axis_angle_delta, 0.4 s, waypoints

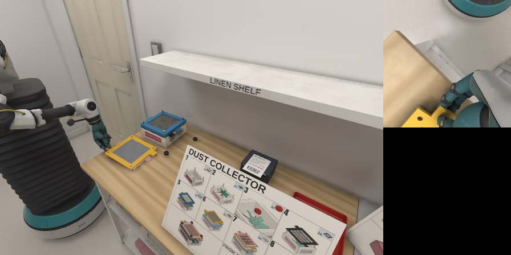R 273 -532 32, 23 -78 -58, -16 56 -81, 1, tips 16 41 122, 23 57 125, 6 57 124, -10 42 56, -22 41 51. Base. Camera 81 -1375 647, 56 62 -55, 74 -67 -1

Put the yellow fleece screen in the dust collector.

position: 0.0 -0.1 1.5; rotation: -0.94 -0.35 -0.01 20.3; gripper: 0.0; thumb: 0.2 1.4 -0.6; index: -0.1 -0.8 -0.3; middle: -0.1 -0.8 -0.4; ring: -0.1 0.0 0.0; little: 0.0 0.0 0.0
base: 0.0 0.0 0.0
